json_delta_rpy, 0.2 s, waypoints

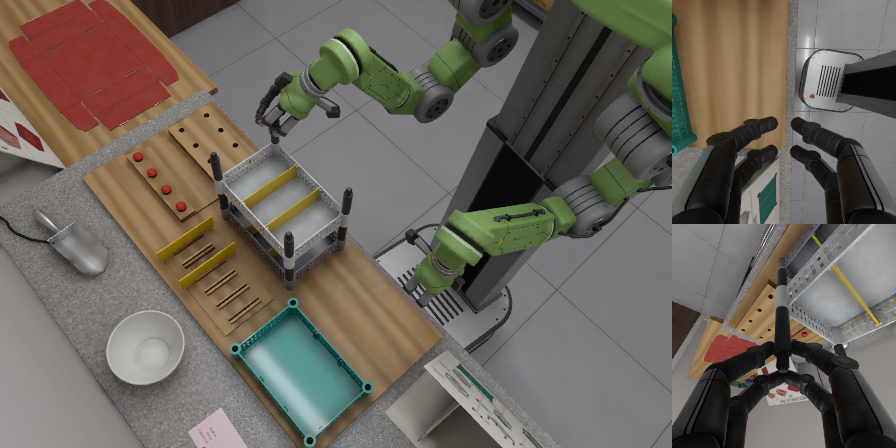R 457 -321 254, 43 -40 -81, 68 73 0, 13, tips 18 -15 146, 18 13 147, -18 6 143, -18 -6 143. L 370 129 132, 1 -7 -100, -99 -11 0, 14, tips 18 15 146, 18 -15 146, -18 -15 146, -18 15 147. Base. Camera 822 337 1184, -32 -36 -88, -82 57 6

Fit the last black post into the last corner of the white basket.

{"right": {"position": {"x": -0.6, "y": 0.5, "z": -0.6}, "rotation": {"roll": 0.0, "pitch": 0.1, "yaw": 0.0}, "grip": 0.00, "thumb": {"thumb_x": 0.0, "thumb_y": 10.5, "thumb_z": -4.1}, "index": {"index_x": 0.0, "index_y": -15.3, "index_z": -6.4}, "middle": {"middle_x": 0.0, "middle_y": -6.6, "middle_z": -2.9}, "ring": {"ring_x": 0.0, "ring_y": 6.1, "ring_z": -3.0}}, "left": {"position": {"x": 0.1, "y": -0.1, "z": 0.0}, "thumb": {"thumb_x": 0.0, "thumb_y": -0.6, "thumb_z": -0.2}, "index": {"index_x": 0.0, "index_y": 0.7, "index_z": -0.1}, "middle": {"middle_x": 0.0, "middle_y": 0.4, "middle_z": 0.0}, "ring": {"ring_x": 0.0, "ring_y": -0.4, "ring_z": 0.0}}}
